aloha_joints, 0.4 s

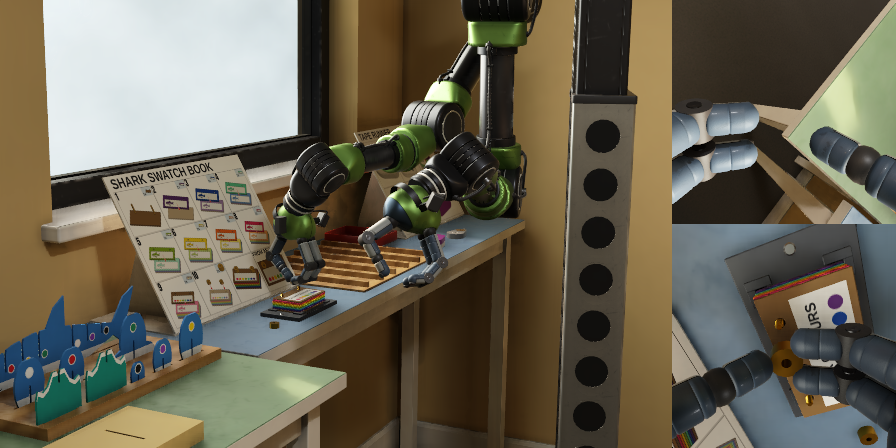R joints -60 39 48 -40 -87 -88, 445 270 807, 0 0 -100, -87 49 0, 9, tips 0 -15 129, 12 12 130, -12 12 130. L joints 85 -13 125 44 -63 109, 198 641 908, 14 50 -85, 87 35 34, 27, tips 0 23 129, 12 -22 131, -12 -22 131. Torso joints 614. Base. Camera -15 2164 1270, 19 -97 -18, -98 -20 0
[1.487, -0.232, 2.184, 0.760, -1.099, 1.905, 0.22, 0.000, 0.023, 0.129, 0.012, -0.022, 0.131, -0.012, -0.022, 0.131, -1.047, 0.680, 0.834, -0.696, -1.522, -1.540, 0.08, 0.000, -0.015, 0.129, 0.012, 0.012, 0.130, -0.012, 0.012, 0.130, 0.614, 0.000, 0.000, 0.000]

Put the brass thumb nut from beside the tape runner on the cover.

[1.487, -0.231, 2.183, 0.760, -1.099, 1.905, 0.22, 0.000, 0.023, 0.130, 0.012, -0.022, 0.131, -0.012, -0.022, 0.131, -1.035, 0.631, 0.902, -0.673, -1.529, -1.563, 0.00, 0.000, -0.012, 0.128, 0.012, 0.010, 0.129, -0.012, 0.010, 0.129, 0.614, 0.000, 0.000, 0.000]
